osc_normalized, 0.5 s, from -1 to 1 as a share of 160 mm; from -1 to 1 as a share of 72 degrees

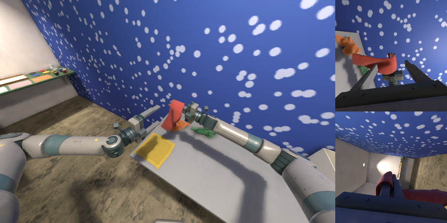R 727 6 423, 57 82 5, 3 4 -100, 7. L 592 85 436, 82 -57 -8, 7 -5 100, 100. Base. Head 3 40. Camera 141 5 852, 76 4 -65, 5 -100 0

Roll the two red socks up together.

[-0.072, 0.049, 0.172, 0.161, 0.133, 0.025, 0.92, 0.000, 0.000, 0.000, 0.000, 0.000, 0.000, -0.56, 0.000, 0.000, 0.000, 0.000, 0.000]
